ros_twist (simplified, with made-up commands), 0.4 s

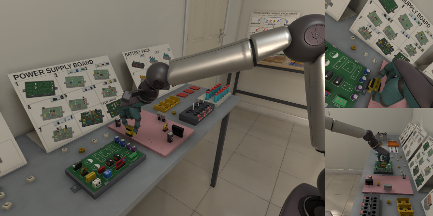R 644 141 880, 1 0 -100, 100 5 1, 17, tips 15 24 124, 16 68 125, 6 44 65, -10 40 58, -21 40 53. Base. Camera 182 515 1251, 58 -68 -45, -76 -65 2

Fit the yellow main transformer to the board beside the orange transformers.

twist: {linear: {x: 0.061, y: 0.154, z: -0.071}, angular: {x: -0.01, y: -0.02, z: -0.03}}
gripper: {position: 0.002}
thumb: {thumb_x: 0.000, thumb_y: 0.000, thumb_z: 0.000}
index: {index_x: 0.000, index_y: 0.000, index_z: 0.000}
middle: {middle_x: 0.000, middle_y: 0.003, middle_z: -0.004}
ring: {ring_x: -0.002, ring_y: 0.002, ring_z: -0.002}
little: {little_x: 0.000, little_y: 0.000, little_z: 0.000}
cmd_vel: {linear: {x: 0.000, y: 0.000}, angular: {z: 0.000}}
